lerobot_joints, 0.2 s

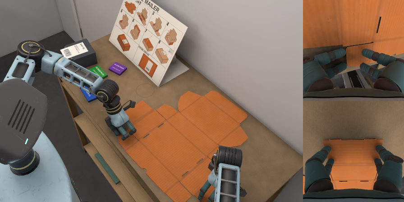R joints 80 49 -89 88 -96 84 36, 520 -254 15, 0 -1 -100, -100 -5 0, 102, tips 18 -60 131, 19 59 130, -19 63 130, -19 -59 131. L joints 86 60 -104 121 -91 56 -28, 394 129 1, 2 -37 -93, 6 -93 37, 30, tips 19 23 109, 19 -23 109, -19 -23 109, -19 23 109. Torso joints 675. Base. Camera 83 -454 1018, 39 50 -77, 79 -61 0
{"right_j1.pos": 80.3, "right_j2.pos": 49.0, "right_j3.pos": -88.7, "right_j4.pos": 88.1, "right_j5.pos": -96.5, "right_j6.pos": 83.8, "right_j7.pos": 36.4, "right_grip.pos": 92, "right_thumb_x.pos": 18.0, "right_thumb_y.pos": -59.8, "right_thumb_z.pos": 130.5, "right_index_x.pos": 18.6, "right_index_y.pos": 58.9, "right_index_z.pos": 130.5, "right_middle_x.pos": -18.6, "right_middle_y.pos": 63.0, "right_middle_z.pos": 130.3, "right_ring_x.pos": -18.6, "right_ring_y.pos": -59.5, "right_ring_z.pos": 130.7, "left_j1.pos": 85.7, "left_j2.pos": 59.5, "left_j3.pos": -103.9, "left_j4.pos": 120.8, "left_j5.pos": -90.7, "left_j6.pos": 56.5, "left_j7.pos": -27.9, "left_grip.pos": 27, "left_thumb_x.pos": 18.6, "left_thumb_y.pos": 23.2, "left_thumb_z.pos": 108.9, "left_index_x.pos": 18.6, "left_index_y.pos": -22.7, "left_index_z.pos": 108.9, "left_middle_x.pos": -18.6, "left_middle_y.pos": -22.8, "left_middle_z.pos": 109.0, "left_ring_x.pos": -18.6, "left_ring_y.pos": 22.6, "left_ring_z.pos": 108.9, "t1.pos": 675.2, "forward.pos": 0.0, "left.pos": 0.0, "turn_left.pos": 0.0}

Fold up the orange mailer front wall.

{"right_j1.pos": 79.3, "right_j2.pos": 48.9, "right_j3.pos": -89.2, "right_j4.pos": 87.6, "right_j5.pos": -96.9, "right_j6.pos": 82.5, "right_j7.pos": 35.9, "right_grip.pos": 91, "right_thumb_x.pos": 17.8, "right_thumb_y.pos": -60.4, "right_thumb_z.pos": 130.3, "right_index_x.pos": 18.6, "right_index_y.pos": 57.5, "right_index_z.pos": 131.5, "right_middle_x.pos": -18.6, "right_middle_y.pos": 59.5, "right_middle_z.pos": 131.3, "right_ring_x.pos": -18.6, "right_ring_y.pos": -56.8, "right_ring_z.pos": 131.7, "left_j1.pos": 85.5, "left_j2.pos": 57.9, "left_j3.pos": -103.4, "left_j4.pos": 120.2, "left_j5.pos": -90.5, "left_j6.pos": 56.0, "left_j7.pos": -27.0, "left_grip.pos": 27, "left_thumb_x.pos": 18.6, "left_thumb_y.pos": 23.4, "left_thumb_z.pos": 108.9, "left_index_x.pos": 18.6, "left_index_y.pos": -22.7, "left_index_z.pos": 108.9, "left_middle_x.pos": -18.6, "left_middle_y.pos": -22.7, "left_middle_z.pos": 108.9, "left_ring_x.pos": -18.6, "left_ring_y.pos": 22.7, "left_ring_z.pos": 108.5, "t1.pos": 674.2, "forward.pos": 0.0, "left.pos": 0.0, "turn_left.pos": 0.0}
